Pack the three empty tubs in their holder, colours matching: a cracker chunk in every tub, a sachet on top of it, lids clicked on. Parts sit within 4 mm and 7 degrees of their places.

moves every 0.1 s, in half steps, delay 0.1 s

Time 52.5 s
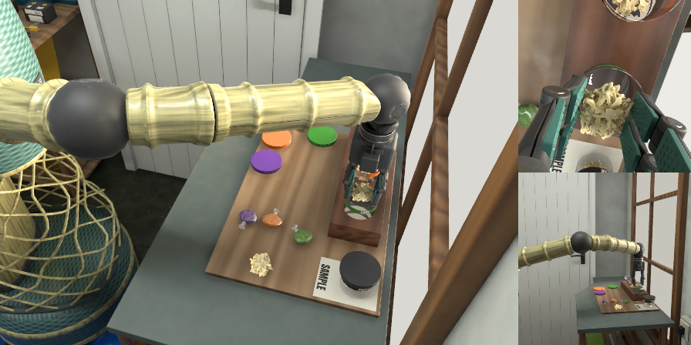C546 R556677413500600499595499469044e442602375

R495498496
hold
R496500494500500500510
hold
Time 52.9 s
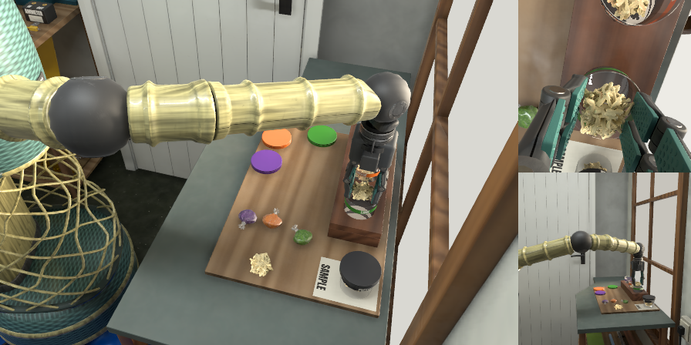C546 R556676413500600499595499469044e441601374

hold
hold
R494498493
hold
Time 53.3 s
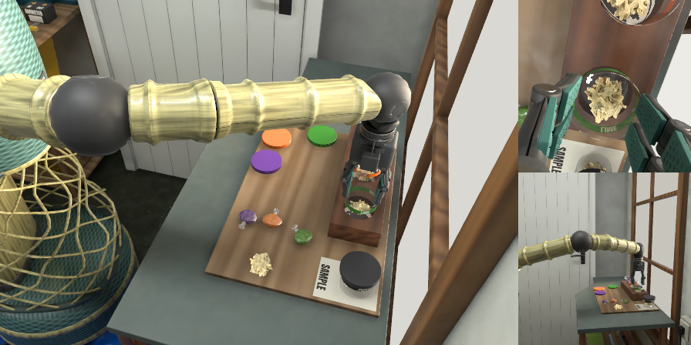C546 R556677413500600499595500469054e441601373

R496500494
hold
hold
hold
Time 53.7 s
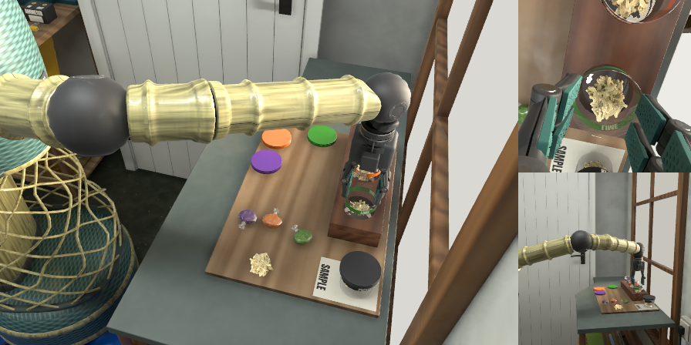C546 R556676413500600499595499469054e440601372

hold
R499502497
R497502497
R496502494
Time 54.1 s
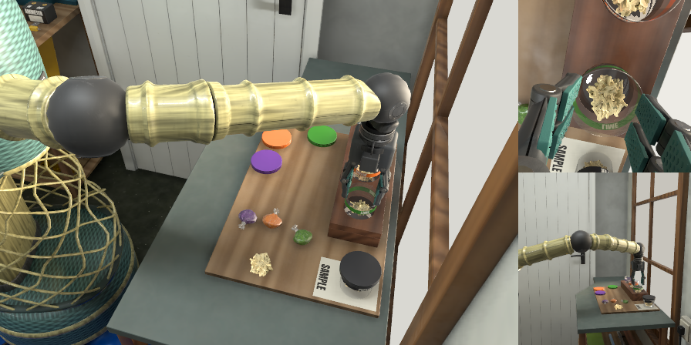C546 R556676412500600499595500469054e440601372

R494500493
hold
R498502499
hold
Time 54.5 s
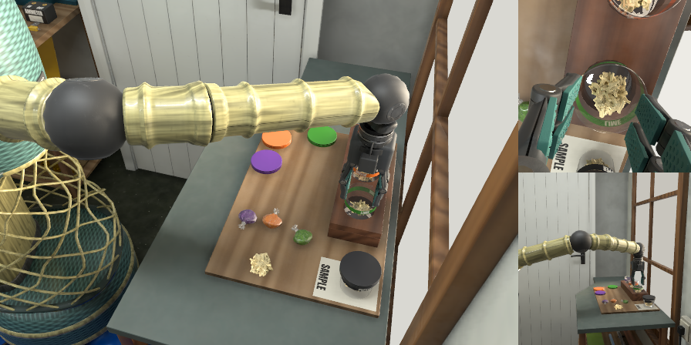C546 R555676412500600499595499469054e440601372

hold
R503490503
R506480507
R505480508
